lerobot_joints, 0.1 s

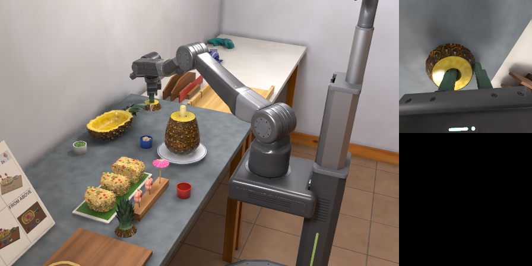R joints 26 80 25 -8 66 -53, 734 -429 869, 10 -19 -98, 48 -85 21, 34. Torso joints 513. Base. Camera -180 1444 1807, 29 -83 -47, -93 -35 4
{"j1.pos": 25.9, "j2.pos": 79.9, "j3.pos": 24.6, "j4.pos": -7.8, "j5.pos": 65.6, "j6.pos": -53.0, "grip.pos": 31, "t1.pos": 513.5, "forward.pos": 0.0, "left.pos": 0.0, "turn_left.pos": 0.0}

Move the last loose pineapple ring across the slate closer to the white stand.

{"j1.pos": 25.9, "j2.pos": 79.0, "j3.pos": 24.6, "j4.pos": -7.7, "j5.pos": 66.5, "j6.pos": -53.1, "grip.pos": 0, "t1.pos": 513.5, "forward.pos": -0.1, "left.pos": -0.2, "turn_left.pos": 0.0}
